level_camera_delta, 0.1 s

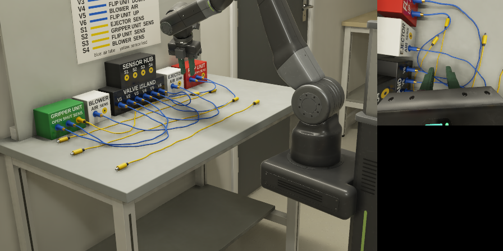R -20 466 1845, 8 95 29, 89 6 -45, 26. Base. Camera 589, -1 35 94, 100 4 0

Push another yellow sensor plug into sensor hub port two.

R513503520499519500500 B500500500
